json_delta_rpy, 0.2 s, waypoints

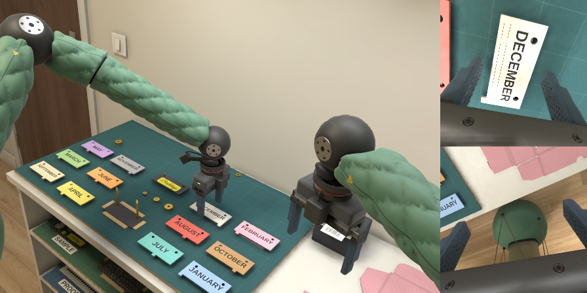R 651 -85 1091, 0 0 -100, 0 -100 0, 110. L 765 345 845, 0 0 -100, 98 21 0, 70. Camera 144 -369 1606, 58 64 -51, 77 -64 6

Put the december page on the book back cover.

{"right": {"position": {"x": 0.3, "y": 0.2, "z": -0.2}}, "left": {"position": {"x": 0.1, "y": -0.7, "z": -14.7}}}
